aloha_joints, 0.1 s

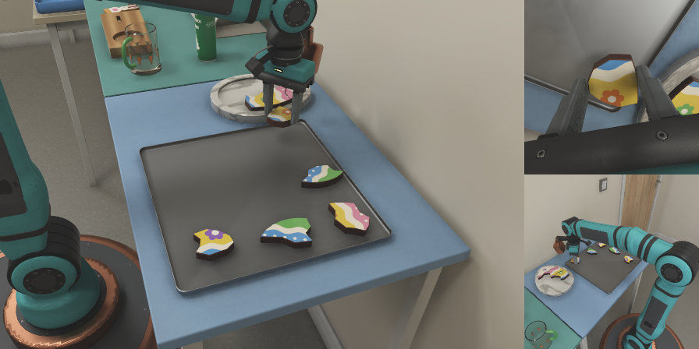R joints 9 -6 111 0 75 -42, 580 -85 68, 0 0 -100, -55 84 0, 51. Camera 158 -808 589, 36 68 -64, 89 -45 3
[0.159, -0.106, 1.929, -0.004, 1.317, -0.739, 0.46]

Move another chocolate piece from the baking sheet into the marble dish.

[0.002, -0.107, 1.917, -0.002, 1.329, -0.346, 0.43]
